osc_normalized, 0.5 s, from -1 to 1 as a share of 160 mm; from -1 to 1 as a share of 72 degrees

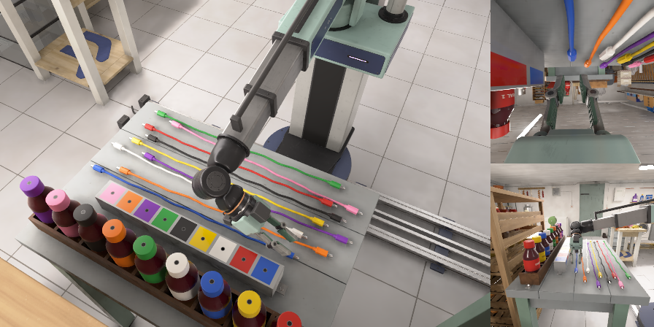R 737 185 861, -5 82 -57, -100 -6 0, 27. Base. Camera 1108 287 1666, -52 -29 -80, -48 88 -1

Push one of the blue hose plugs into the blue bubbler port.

[-0.004, -0.002, -0.175, 0.000, 0.000, 0.000, 0.44, 0.000, 0.000, 0.000]
